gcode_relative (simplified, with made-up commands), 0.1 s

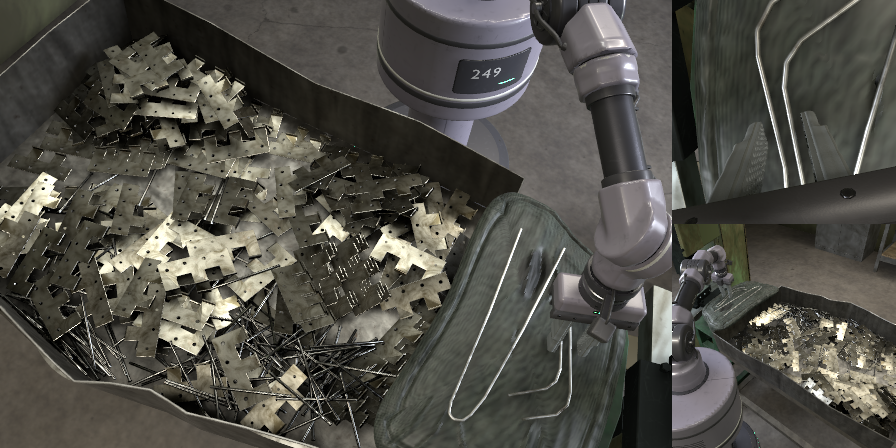R 706 -97 135, 11 -5 -99, -41 -91 0, 33. Camera 953 -524 1042, -50 14 -86, 25 97 1

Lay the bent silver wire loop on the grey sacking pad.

G91 G1 X-0.4 Y0.4 Z7.8 A0.0 B0.0 C0.0 S33.1
